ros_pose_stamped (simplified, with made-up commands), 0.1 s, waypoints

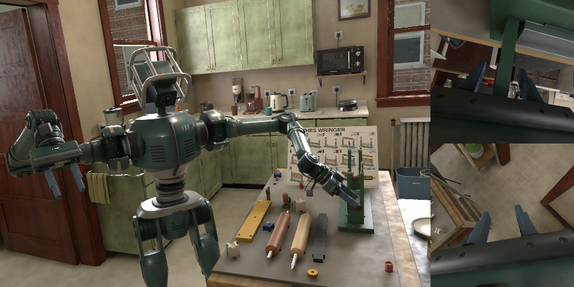R 532 -386 388, 62 17 -76, 26 -97 0, 45. L 534 527 123, 54 54 -65, -70 71 0, 59. Base. Camera 1409 -360 655, -90 38 -23, 41 91 -10
right_pose: {position: {x: 0.5316, y: -0.3857, z: 0.3875}, orientation: {x: -0.931, y: -0.123, z: -0.340, w: 0.045}}
right_gripper: {position: 0.0454}
left_pose: {position: {x: 0.5340, y: 0.5266, z: 0.1227}, orientation: {x: -0.346, y: 0.840, z: 0.160, w: 0.387}}
left_gripper: {position: 0.0588}
base: {forward: 0.0000, left: 0.0000, turn_left: 0.000}

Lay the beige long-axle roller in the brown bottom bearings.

right_pose: {position: {x: 0.5313, y: -0.3856, z: 0.3882}, orientation: {x: -0.931, y: -0.127, z: -0.340, w: 0.044}}
left_pose: {position: {x: 0.5340, y: 0.5272, z: 0.1955}, orientation: {x: -0.347, y: 0.842, z: 0.158, w: 0.381}}
base: {forward: 0.0005, left: 0.0002, turn_left: -0.001}
